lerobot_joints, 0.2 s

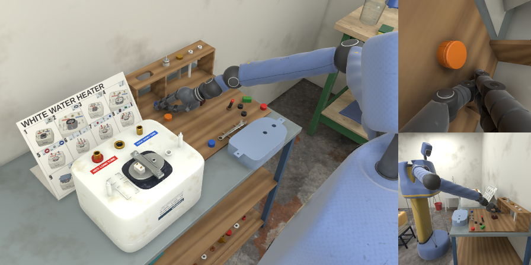R joints 76 53 -102 91 -16 -9 86, 971 -265 18, 65 43 -63, 53 35 77, 0, tips 0 21 173, 15 27 191, -15 28 192. Torso joints 705. Base. Camera -12 527 1113, 50 -52 -70, -67 -74 7
{"j1.pos": 76.4, "j2.pos": 52.6, "j3.pos": -102.0, "j4.pos": 91.4, "j5.pos": -15.8, "j6.pos": -9.1, "j7.pos": 86.0, "grip.pos": 0, "thumb_x.pos": 0.0, "thumb_y.pos": 20.5, "thumb_z.pos": 173.5, "index_x.pos": 15.2, "index_y.pos": 27.1, "index_z.pos": 191.5, "middle_x.pos": -15.2, "middle_y.pos": 27.6, "middle_z.pos": 191.7, "t1.pos": 705.1, "forward.pos": 0.0, "left.pos": 0.0, "turn_left.pos": 0.0}

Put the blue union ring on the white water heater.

{"j1.pos": 77.0, "j2.pos": 55.1, "j3.pos": -103.5, "j4.pos": 94.1, "j5.pos": -15.2, "j6.pos": -9.0, "j7.pos": 85.9, "grip.pos": 0, "thumb_x.pos": 0.0, "thumb_y.pos": 44.3, "thumb_z.pos": 152.6, "index_x.pos": 15.2, "index_y.pos": 21.3, "index_z.pos": 190.5, "middle_x.pos": -15.2, "middle_y.pos": 16.9, "middle_z.pos": 190.6, "t1.pos": 703.7, "forward.pos": 0.1, "left.pos": -0.2, "turn_left.pos": 0.0}
